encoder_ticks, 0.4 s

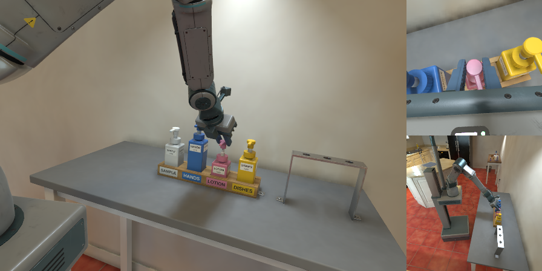R joints 63 40 34 111 -141 14 -58, 579 -357 156, 63 -32 -71, -46 -89 -1, 25. Torso joints 569. Base. Camera -173 -338 367, 96 7 -26, 9 -99 8
2767,2508,2432,3314,439,2209,1383,25,569,0,0,2048

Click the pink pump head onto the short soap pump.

2774,2537,2443,3309,417,2226,1382,15,569,0,0,2048
